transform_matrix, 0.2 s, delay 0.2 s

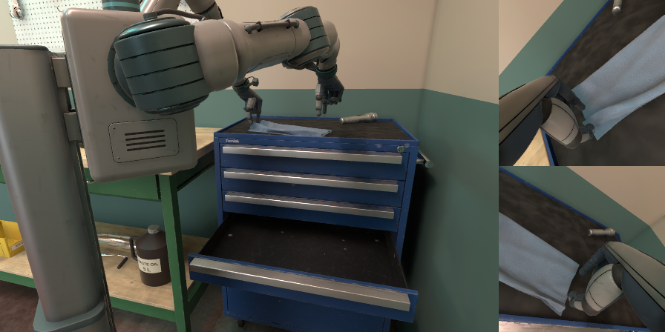R 668 187 477, -6 8 -99, 88 48 -1, 17, tips 15 22 122, 15 73 123, 7 36 87, -8 32 79, -18 32 70. L 530 420 427, 0 -1 -100, -88 -47 1, 13, tips 15 -25 122, 15 -70 123, 7 -36 87, -8 -31 78, -18 -32 70. Camera -15 -597 606, 43 85 -30, 89 -46 -2
right matrix: -0.473 0.880 -0.055 0.668 0.876 0.476 0.084 0.187 0.100 -0.008 -0.995 0.477; gripper: 0.017; thumb: 0.015 0.022 0.122; index: 0.015 0.073 0.123; middle: 0.007 0.036 0.087; ring: -0.008 0.032 0.079; little: -0.018 0.032 0.070
left matrix: 0.472 -0.882 -0.004 0.530 -0.882 -0.472 -0.006 0.420 0.003 0.007 -1.000 0.427; gripper: 0.013; thumb: 0.015 -0.025 0.122; index: 0.015 -0.070 0.123; middle: 0.007 -0.036 0.087; ring: -0.008 -0.031 0.078; little: -0.018 -0.032 0.070

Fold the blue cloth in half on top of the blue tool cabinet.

right ring: -0.008 0.031 0.078; little: -0.018 0.032 0.071
left matrix: 0.472 -0.882 -0.004 0.542 -0.882 -0.471 -0.006 0.427 0.003 0.006 -1.000 0.423; gripper: 0.012; middle: 0.007 -0.037 0.086; little: -0.018 -0.033 0.071
